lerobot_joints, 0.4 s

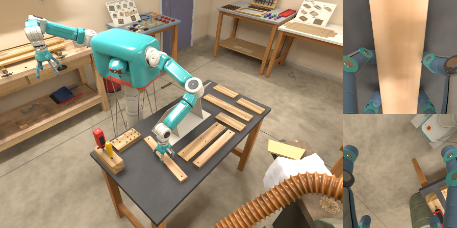R joints 108 61 -79 98 -65 95 151, 439 -201 413, 0 0 -100, 0 100 0, 126, tips 0 -73 123, 72 0 123, 0 72 123, -72 0 123. L joints 31 79 -60 92 -100 60 41, 371 515 14, -1 0 -100, 94 35 -1, 67, tips 0 40 123, 41 0 123, 0 -41 123, -40 0 123. Torso joints 494. Base. Camera 1053 947 1033, -66 -37 -65, -49 87 1
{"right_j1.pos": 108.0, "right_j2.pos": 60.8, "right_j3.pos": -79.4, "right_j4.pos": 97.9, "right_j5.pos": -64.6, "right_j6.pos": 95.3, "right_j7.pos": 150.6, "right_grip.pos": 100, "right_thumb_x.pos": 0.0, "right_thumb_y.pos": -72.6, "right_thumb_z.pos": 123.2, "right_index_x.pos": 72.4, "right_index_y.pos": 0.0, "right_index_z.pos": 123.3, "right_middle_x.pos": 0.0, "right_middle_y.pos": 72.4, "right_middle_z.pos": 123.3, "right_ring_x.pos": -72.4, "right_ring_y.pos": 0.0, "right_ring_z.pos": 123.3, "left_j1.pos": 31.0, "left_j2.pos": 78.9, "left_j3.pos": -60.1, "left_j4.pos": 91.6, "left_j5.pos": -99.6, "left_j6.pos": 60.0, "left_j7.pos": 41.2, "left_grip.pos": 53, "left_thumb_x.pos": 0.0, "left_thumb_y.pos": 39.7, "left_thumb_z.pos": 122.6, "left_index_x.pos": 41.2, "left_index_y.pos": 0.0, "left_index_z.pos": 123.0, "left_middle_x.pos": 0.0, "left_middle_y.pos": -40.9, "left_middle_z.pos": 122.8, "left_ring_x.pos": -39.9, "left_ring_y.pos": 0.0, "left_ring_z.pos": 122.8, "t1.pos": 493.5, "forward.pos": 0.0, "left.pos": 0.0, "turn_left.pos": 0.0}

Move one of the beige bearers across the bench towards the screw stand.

{"right_j1.pos": 108.0, "right_j2.pos": 60.9, "right_j3.pos": -79.4, "right_j4.pos": 98.0, "right_j5.pos": -64.6, "right_j6.pos": 95.3, "right_j7.pos": 150.6, "right_grip.pos": 100, "right_thumb_x.pos": 0.0, "right_thumb_y.pos": -72.5, "right_thumb_z.pos": 123.2, "right_index_x.pos": 72.3, "right_index_y.pos": 0.0, "right_index_z.pos": 123.3, "right_middle_x.pos": 0.0, "right_middle_y.pos": 72.3, "right_middle_z.pos": 123.3, "right_ring_x.pos": -72.3, "right_ring_y.pos": 0.0, "right_ring_z.pos": 123.3, "left_j1.pos": 31.6, "left_j2.pos": 80.5, "left_j3.pos": -59.6, "left_j4.pos": 93.4, "left_j5.pos": -99.1, "left_j6.pos": 61.0, "left_j7.pos": 41.5, "left_grip.pos": 63, "left_thumb_x.pos": 0.0, "left_thumb_y.pos": 47.8, "left_thumb_z.pos": 122.7, "left_index_x.pos": 48.7, "left_index_y.pos": 0.0, "left_index_z.pos": 123.3, "left_middle_x.pos": 0.0, "left_middle_y.pos": -48.9, "left_middle_z.pos": 123.1, "left_ring_x.pos": -48.0, "left_ring_y.pos": 0.0, "left_ring_z.pos": 123.1, "t1.pos": 493.5, "forward.pos": 0.0, "left.pos": 0.0, "turn_left.pos": 0.0}
